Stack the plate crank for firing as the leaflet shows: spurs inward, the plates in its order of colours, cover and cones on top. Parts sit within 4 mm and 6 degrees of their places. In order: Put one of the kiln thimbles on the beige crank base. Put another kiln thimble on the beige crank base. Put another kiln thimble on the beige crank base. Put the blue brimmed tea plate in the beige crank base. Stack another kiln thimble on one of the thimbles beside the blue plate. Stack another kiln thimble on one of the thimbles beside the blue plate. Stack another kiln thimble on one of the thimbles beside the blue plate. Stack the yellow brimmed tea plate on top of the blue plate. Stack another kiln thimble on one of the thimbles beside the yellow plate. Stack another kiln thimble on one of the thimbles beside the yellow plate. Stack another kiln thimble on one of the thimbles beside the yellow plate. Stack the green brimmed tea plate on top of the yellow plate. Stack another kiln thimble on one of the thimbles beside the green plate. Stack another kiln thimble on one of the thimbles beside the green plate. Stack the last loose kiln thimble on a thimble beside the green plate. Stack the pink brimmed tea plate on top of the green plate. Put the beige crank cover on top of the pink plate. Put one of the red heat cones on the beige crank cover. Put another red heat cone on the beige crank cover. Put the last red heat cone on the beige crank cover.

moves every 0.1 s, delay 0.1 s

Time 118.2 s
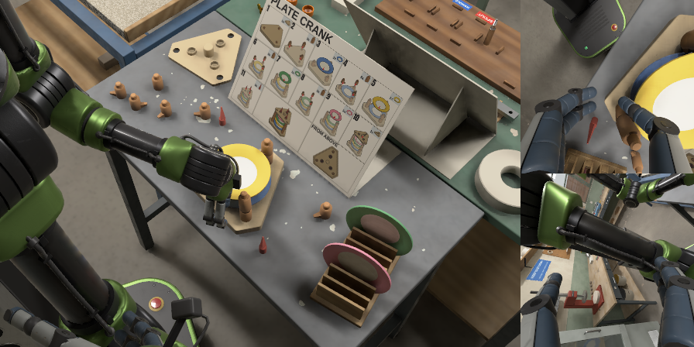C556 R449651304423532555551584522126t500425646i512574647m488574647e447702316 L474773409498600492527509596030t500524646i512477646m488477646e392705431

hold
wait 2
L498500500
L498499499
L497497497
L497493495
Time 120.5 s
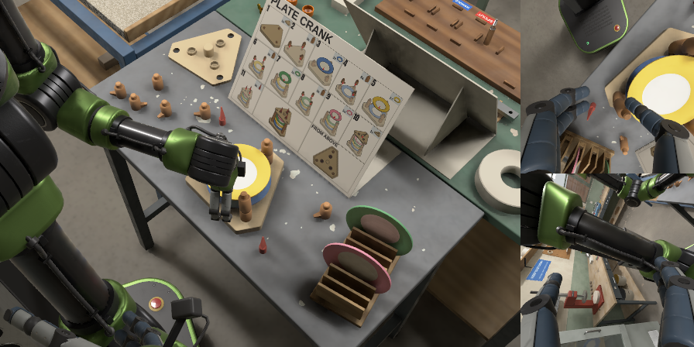C556 R449651304423532555551584522126t500425646i512574647m488574647e447702316 L478762409499600494510506599049t500534645i512467646m488468646e397705429

L520499511504477500500
L516502510504481500500
L511503507503486500500
L506502505
L503501503501496500500
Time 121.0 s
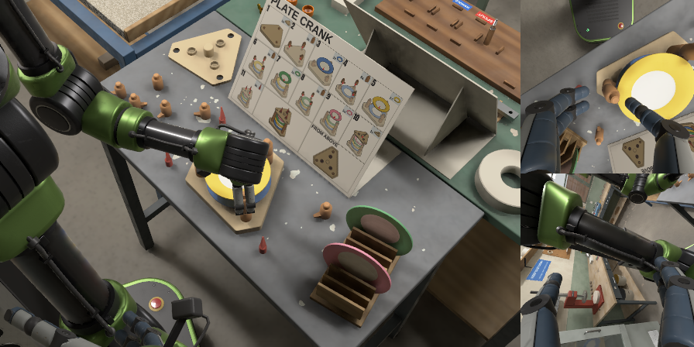C556 R449651304423532555551584522126t500425646i512574647m488574647e447702316 L485762413500600499481501598050t500534645i512467646m488467646e408703426

L500500501
hold
hold
L499504501
L500508501
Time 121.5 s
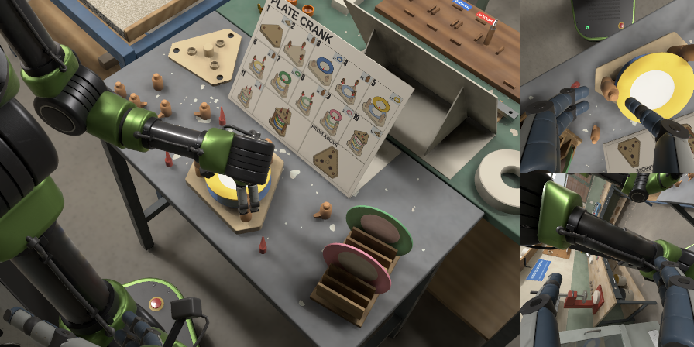C556 R449651304423532555551584522126t500425646i512574647m488574647e447702316 L486762413500600500477500597050t500534645i512467646m488467646e409703425

L500515501
L500519500
L500519499
L500516497
L500510495
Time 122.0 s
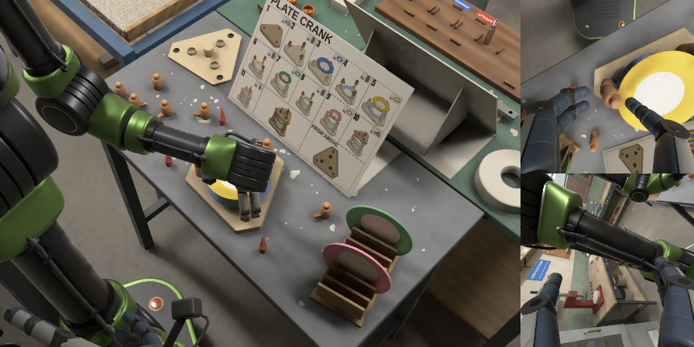C556 R449651304423532555551584522126t500425646i512574647m488574647e447702316 L487768413499600500478500597050t500534645i512467646m488467646e410702425

L500505494
L500502494
L500500495
L500500496
hold
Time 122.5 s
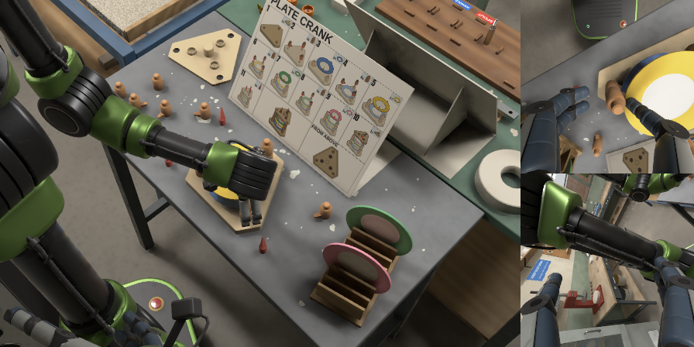C556 R449651304423532555551584522126t500425646i512574647m488574647e447702316 L487770411500600500478500597050t500534645i512467646m488467646e411702424

hold
hold
L499499500
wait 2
L499495501t500496500i500505500m500505500
L498489503500500499500t500500501
L498481506m500505500
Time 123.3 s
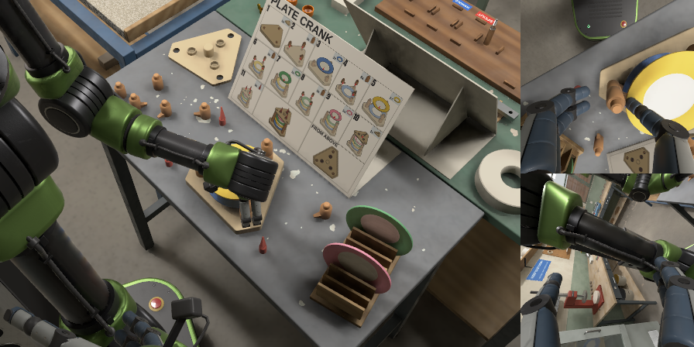C556 R449651304423532555551584522126t500425646i512574647m488574647e447702316 L488770410500600500478500597047t500533645i512469646m488470647e412702424

L499476509500500498500t500497500i500501500m500501500
L504476510500501496500t500485496i500509498m500509498
L511480509501501494500t500497500i500502500m500501500
L523490508501502490500t500496500i500504500m500504500
L535500507502503487500t500503502i500497501m500497501
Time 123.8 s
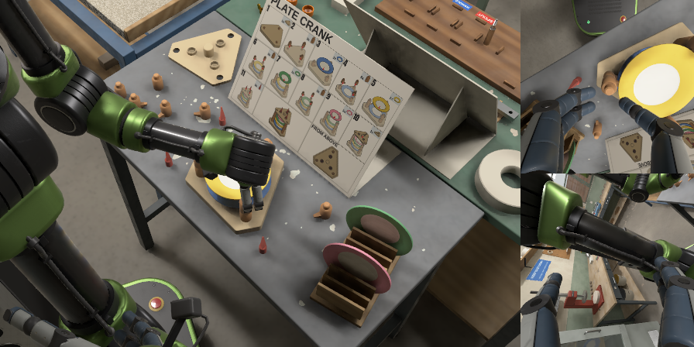C556 R449651304423532555551584522126t500425646i512574647m488574647e447702316 L490762413505600501478500598034t500526644i512475646m488476646e410703425

L546511506502504484500
L552517505503505482500
L556521505503505480500
L557522505503506479500
L556522505502506479500
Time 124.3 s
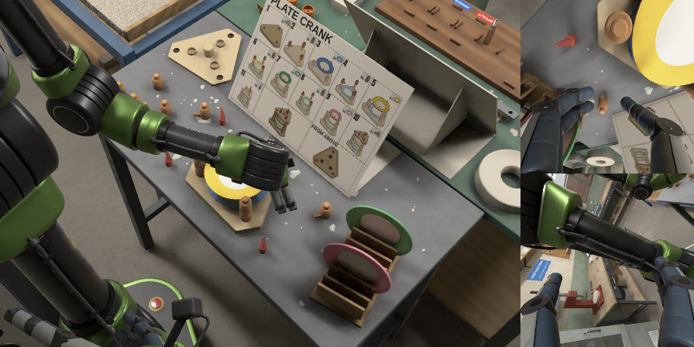C556 R449651304423532555551584522126t500425646i512574647m488574647e447702316 L510767416527596504484501599037t500528646i512473646m488474647e415701424

L553521505502505480500
L543516504502504484500
L531512503501503488500
L518507502
L508503501500501496500
